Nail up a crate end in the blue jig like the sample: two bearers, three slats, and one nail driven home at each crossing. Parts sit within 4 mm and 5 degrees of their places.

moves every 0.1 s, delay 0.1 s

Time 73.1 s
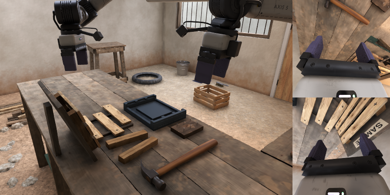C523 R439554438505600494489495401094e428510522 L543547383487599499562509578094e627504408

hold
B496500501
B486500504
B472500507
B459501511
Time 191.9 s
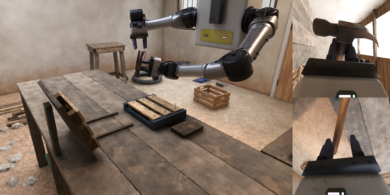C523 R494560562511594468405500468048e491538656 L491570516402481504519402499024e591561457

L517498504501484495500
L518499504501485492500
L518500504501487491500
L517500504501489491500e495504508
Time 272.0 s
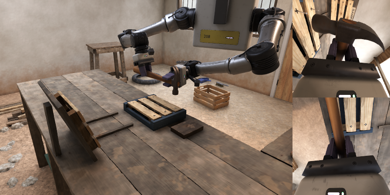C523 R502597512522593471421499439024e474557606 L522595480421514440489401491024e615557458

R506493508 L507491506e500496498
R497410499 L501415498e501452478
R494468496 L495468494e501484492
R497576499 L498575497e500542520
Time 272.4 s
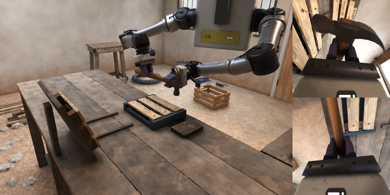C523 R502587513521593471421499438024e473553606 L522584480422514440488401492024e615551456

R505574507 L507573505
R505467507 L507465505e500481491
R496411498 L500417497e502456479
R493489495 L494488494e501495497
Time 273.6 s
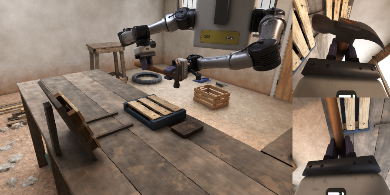C523 R504578515519593470421496439024e471550605 L525575483421512439491401493024e615547454

R495527498 L496525496
R495583499502501498500 L495582497500500499500e500546519
R498610503503501497500 L499609501501500498500e498557528
R501527505 L502526503e498512507
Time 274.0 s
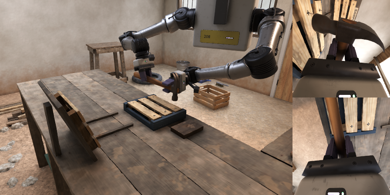C523 R503600514520593470421498439024e473556607 L523598481421513440490401492024e616555457

R499418501 L501422499e500455479
R496440497 L497441495502500502500e502470485
R496548498 L497546495e501526512
R503591505 L504590502e500550524
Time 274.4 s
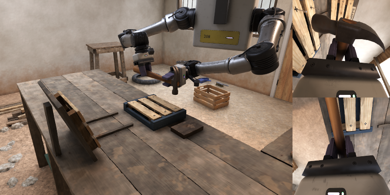C523 R502596513521593470421498439024e474557607 L522593480421514440489401491024e615557458

R506504508501501501500 L507502506498500501500e500503501
R499406501499501502500 L503412499499499501500e501453478
R496410497499500502500 L498409495499499504500e500454481
R497463499 L499461497e501480492
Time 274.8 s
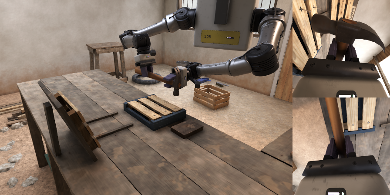C523 R503578514518593469421495439024e471550606 L523576482421510440492401494024e615548455

R502498504 L503497502500500500500
L503501501
hold
B508498500
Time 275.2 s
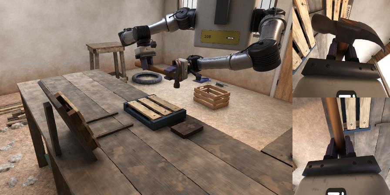C523 R504578515518593469421495439024e471550606 L524575483421511440492401493024e615547454

B520492501
B531487502
B534486502
B527489501
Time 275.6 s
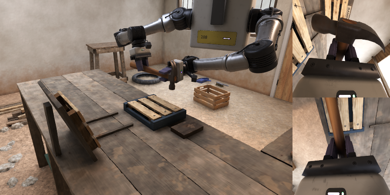C523 R494577507518593469421495439024e461550598 L514575475421510439492401494024e606547447

B513495500
hold
hold
hold
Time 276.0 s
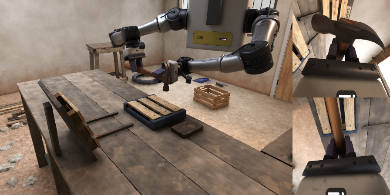C523 R492578505518593469421495439024e458550596 L512575473421511440491401493024e603547445

hold
hold
hold
hold
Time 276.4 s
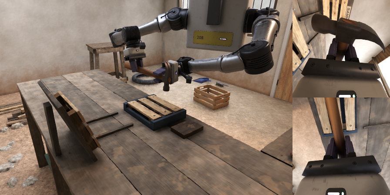C523 R491578505518593469421495439024e459550596 L512575473421511440492401493024e603547445

hold
hold
R498494501 L498493500500500500500
R497488502 L497488501500501500500
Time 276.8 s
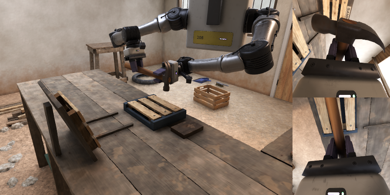C523 R491577505518593469421495439024e458550596 L512574473421511440492401493024e603547445

R497491501 L496491500500501500500
R498508500 L498507499
R499562499 L499561499e500533512
R500615499 L500614499e499562528
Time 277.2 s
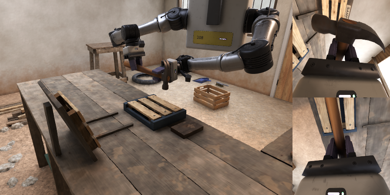C523 R490585505518593469421495439024e459552597 L510582473420511440492401493024e603551447

R502558503 L502556503e499531515
R502442503 L502442503e499468486
R498397498 L499403499e501449478
R497439497 L497438497e500465487
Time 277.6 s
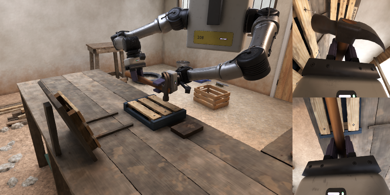C523 R491578506518594470421496438024e459550596 L511576473421511440491401493024e603548445

L500483500
R503502503
hold
R498527497 L498526497
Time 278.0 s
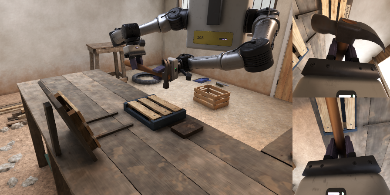C523 R491574506518594470421496439024e458549596 L511572474421512440491401493024e603545445

R499586498500501499500 L498585498500500499500e501548518
R503606502501501498500 L503605502e500556525
R505514504 L505513504500500499500e500506503
R500414499 L502421500e501455480
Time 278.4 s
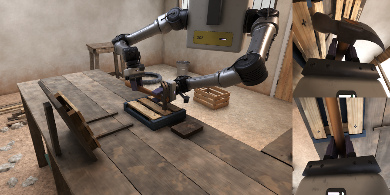C523 R492598507520593470421497439024e462557599 L511596474420512441489401494025e603557449

R497459496 L498460495e501481491
R498569497 L498569497e500539518
R505572506 L505572506
R506465507 L506465507e500480491
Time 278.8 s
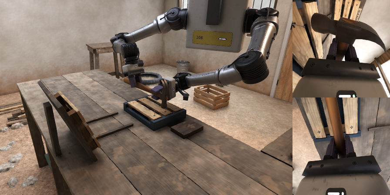C523 R491603505520594471421498439024e461557598 L510599472420511441491401494026e603558449

R498416498 L501424499e501458481
R494500495 L495499495e500502501
R499589499 L499588500e501550523
R507537507 L508536508e500520509
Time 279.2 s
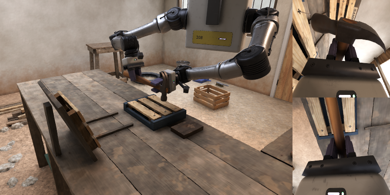C523 R490602504519593470421497439024e462559598 L510599472420512441491401492025e603560450

R504425504 L505426505e499458482
R496440496 L498442496e502472486
R495547495 L495546494e500527512
R503584504 L503584503e501546521
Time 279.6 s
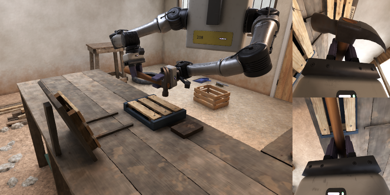C523 R490587504519593469421496439024e460552597 L509585471421512441490401493024e603550446

R507491508 L508490508e500495498
R499412500 L502420501e501456480
R494478494 L495478495e501491495
R497583497501501498500 L498583497501500500500e500546522
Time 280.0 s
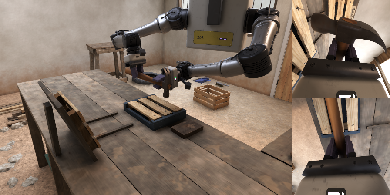C523 R490587504518593469421495439024e460553597 L509584471421512441490401493024e603552447

R506557507 L507557506e501530513
R505443506 L506442506e500468486
R497425497 L500429498e502465483
R494523494 L494523494e499514507
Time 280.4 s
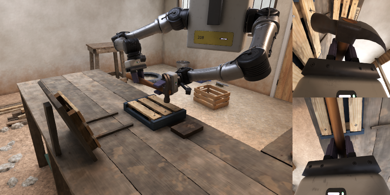C523 R492586506520593470421497439024e461555598 L512584474421514440489401492024e603554448

R500590502 L501589501501500500500e500549523
R507515508 L508514508e501508503
R501415502 L504419502e500455480
R494458495501501500500 L497457494e501480490
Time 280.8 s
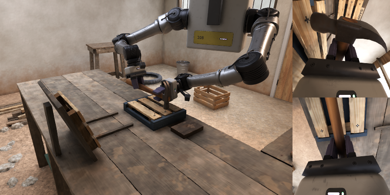C523 R492587506520593470421498439024e460553597 L512585474421514441488401491024e603552447

R495569496 L496568495e500538518
R504574506 L505573505
R506467508501501499500 L508466507e500481492
R497416498 L501422499502499500500e502459481
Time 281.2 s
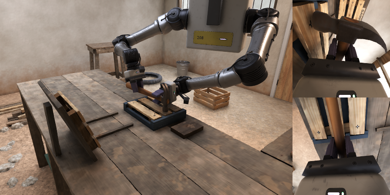C523 R492602507521593471421499439024e463560598 L512599474421515441487401492024e603560451

R493500494 L494498493e501501500
R498591500 L499589498e501550523
R507538508 L508537508e501521509
R504425505500501501500 L506424505499499501500e499459482
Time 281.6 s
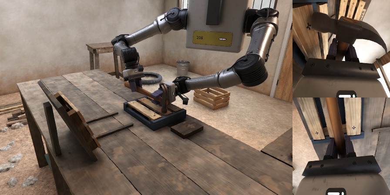C523 R491607506521593471421500439024e462560598 L510601473420513441488401493026e603561451

R495401497 L498403496501500504500e501449478
R494451496 L496449495499501502500e500473490
R501492503
hold
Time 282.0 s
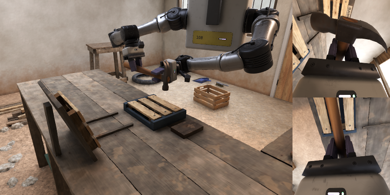C523 R491577505519593470421497439024e459550596 L510574473421514440489401492024e603546445

R499501500 L501499499499500501510
L498498496499500501505
hold
hold
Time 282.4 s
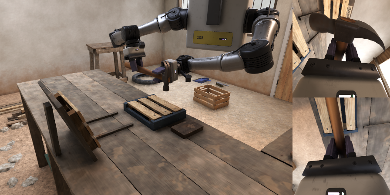C523 R491577505520593470421497439024e459550596 L511575473421513441490401492035e603546445

hold
hold
hold
L503499500
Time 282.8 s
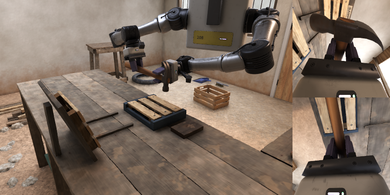C523 R491577506520593470420497439024e459550596 L511575473421513441490401492030e603547445

L510498501
L511498500
hold
L500500498
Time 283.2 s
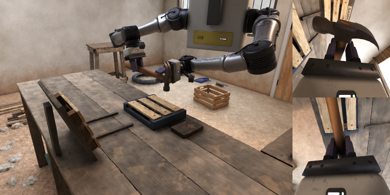C523 R492577506520593470421498439024e459550596 L514574473420513441490401492030e605547444

L497500498499500500470
hold
L499499499
hold
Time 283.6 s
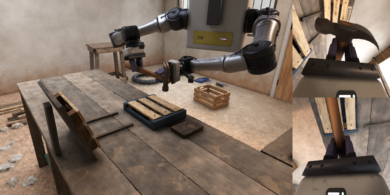C523 R491577506520593470420497440024e459550596 L514575473420513441490401492024e605547444

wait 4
L501499500
L501499501
L501499501500500500500
hold
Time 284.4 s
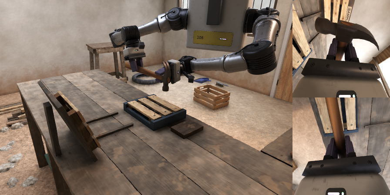C523 R491577506520593470420498439024e459550596 L514575473421513440490401492024e605547444

hold
R497559499501500499500 L498558499501500499500e499531512
R496617499502500498500 L496617499502500498500e498563529
R501570504502500498500 L501570504e498537518
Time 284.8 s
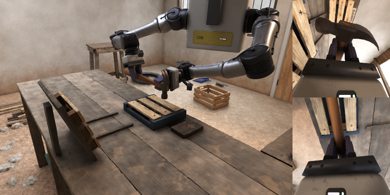C523 R490602505522593472421500439024e462559598 L512600472421515441489401490024e605560449

R502453503 L503452504500499498500e498473489
R499414497 L503422499e502458480
R497498495 L497498496e500500500
R499590500 L498590500e500549523
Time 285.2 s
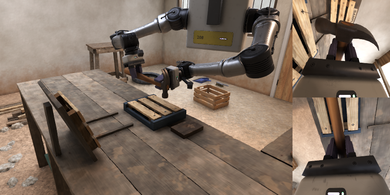C523 R490585505522593472421500439024e460553597 L512582472422516440487401490024e605551446

R506544507 L506544507e500524511
R504434503 L505434505e500463483
R498424496 L501428497
R495521495 L496521494e501512505
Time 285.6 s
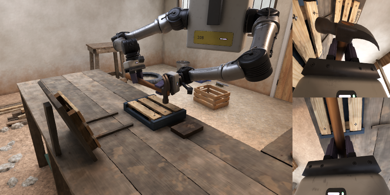C523 R491587506522593472421500439024e461555598 L514584474422517440487401490024e604555447

R501591502 L500592501e501550523
R506524507 L507524507e500513506
R502417501 L505422502e500456480
R497439495 L499440495e501470486
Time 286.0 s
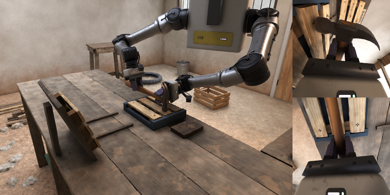C523 R491590506522593472421500439024e460554597 L514587474421517441487401490024e605553446

R496545496 L496545495e501526512
R503588505 L503588503e501548522
R506502508 L507502507e500501500
R499409499 L504416500e500453479
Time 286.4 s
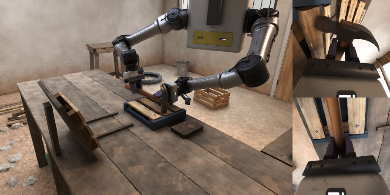C523 R491601507522593472421500439024e462558598 L514598475421517441486401491024e604559449

R495457495 L497457494e501479490
R497566497 L497566495e501538517
R505578507 L505579504e502543519
R506478507 L507478506e501488494
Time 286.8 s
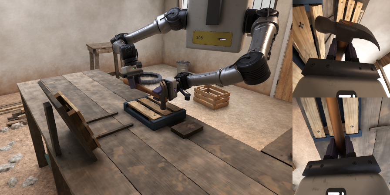C523 R491606506523593472421501439024e463561598 L513602473421515441487401492025e604562450

R496408498 L501415498e501454479
R493476494 L495477494e501490495
R498582499 L498583497e501545521
R507563508500501500500 L507563506500500501500e502535515
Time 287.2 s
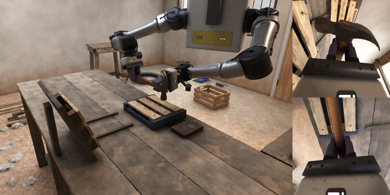C523 R489594503522593472421500439024e460554597 L511592471421516440487401490024e604553446

R505451506498500502500 L508450506497500502500e500475488
R497395497 L502400499500499503500e502450477
R494432496499501501500 L497431495e500464486
R499481501500501500500 L500481500
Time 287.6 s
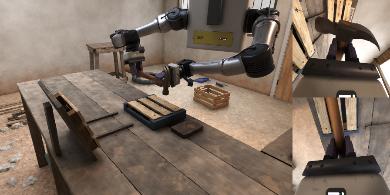C523 R490578505520593470421496438024e459552597 L513576473421513440489401492024e605550445

hold
L502499500
R497522497501501499500 L498521496
R497582496502501497500 L497581495501500499500e502543517
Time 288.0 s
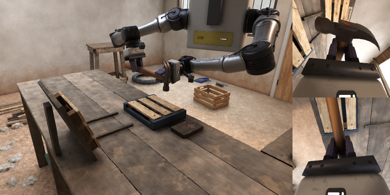C523 R491578506520593470421497438024e459550597 L514576474421513440490401492024e605548444

R502607500504501496500 L501607499503500497500e502554524
R504519504 L505518502e501508503
R500415500 L502418500e500454479
R494448496 L496449495e501474488
